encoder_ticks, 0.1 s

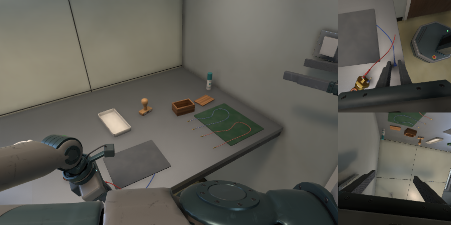R joints 34 9 -9 129 -133 73 -4, 643 -39 312, 68 73 -7, -73 68 1, 128. L joints 60 107 -87 130 92 -49 -35, 329 492 18, 19 -27 -95, -81 -59 1, 22. Torso joints 728. Camera -44 280 609, 81 10 -57, 11 -99 -2
2433,2152,1948,3517,540,2875,2001,128,2735,3263,1059,3524,3091,1489,1650,22,728

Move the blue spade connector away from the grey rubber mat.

2433,2153,1948,3517,540,2875,2001,128,2732,3259,1055,3523,3084,1495,1655,22,728
